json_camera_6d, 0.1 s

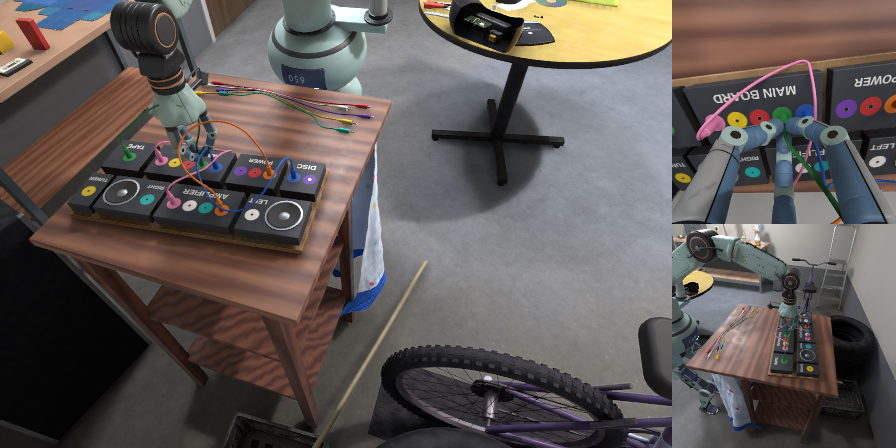R -286 -150 821, 5 63 77, 65 57 -51, 4, tips 0 -9 147, 10 5 147, -9 5 147. Base. Camera 1478, -5 -63 -77
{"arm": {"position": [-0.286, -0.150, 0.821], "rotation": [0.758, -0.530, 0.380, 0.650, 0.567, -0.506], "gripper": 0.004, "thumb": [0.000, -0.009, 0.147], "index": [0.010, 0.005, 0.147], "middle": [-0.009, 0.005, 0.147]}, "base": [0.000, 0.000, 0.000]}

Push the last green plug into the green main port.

{"arm": {"position": [-0.287, -0.150, 0.822], "rotation": [0.758, -0.530, 0.380, 0.650, 0.567, -0.506], "gripper": 0.000, "thumb": [0.000, -0.006, 0.146], "index": [0.007, 0.004, 0.146], "middle": [-0.006, 0.003, 0.146]}, "base": [0.000, 0.000, 0.001]}
